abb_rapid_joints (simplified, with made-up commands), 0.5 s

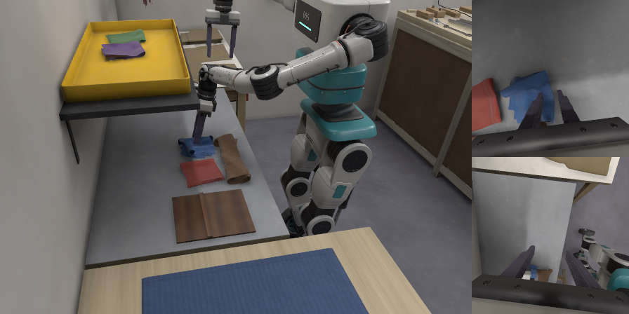R joints 97 72 -84 124 -82 91 -36, 382 -277 257, 10 10 -99, -99 2 -10, 80. L joints 68 -3 -93 64 56 -77 69, 523 -45 17, 25 6 -97, -5 -100 -7, 36. Torso joints 402. Base. Camera 657 1172 756, -19 -80 -56, -97 22 1
T_ROB_R: MoveAbsJ [96.7,71.7,-83.8,124.4,-82.3,91.0,-35.7], v10, fine, tool0;
T_ROB_R: g_MoveTo 80.3;
T_ROB_L: MoveAbsJ [68.3,-2.6,-93.2,64.0,56.0,-77.1,68.8], v10, fine, tool0;
T_ROB_L: g_MoveTo 36.0;
Set_torso [402.5];
Set_base [0.0,0.0,0.0];

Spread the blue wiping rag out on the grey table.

T_ROB_R: MoveAbsJ [96.7,71.6,-83.8,124.3,-82.3,91.1,-35.7], v10, fine, tool0;
T_ROB_L: MoveAbsJ [68.4,-2.4,-93.6,64.0,56.0,-78.0,68.4], v20, fine, tool0;
T_ROB_L: g_MoveTo 10.4;
